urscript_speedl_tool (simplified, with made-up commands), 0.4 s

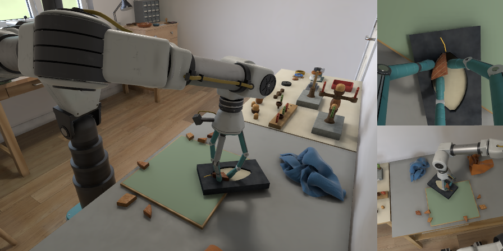R 96 473 542, -5 100 -8, 49 9 87, 23, tips 0 -17 200, 16 10 200, -16 9 200. Camera 515, 0 50 87, 100 0 0

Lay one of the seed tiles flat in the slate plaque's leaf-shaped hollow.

speedl(in_tool([0.000, 0.000, 0.000, 0.00, 0.00, 0.00]), a=5)
rq_move(215)
set_thumb([0.000, -0.006, 0.000])
set_index([0.004, 0.002, 0.000])
set_middle([-0.003, 0.003, 0.000])
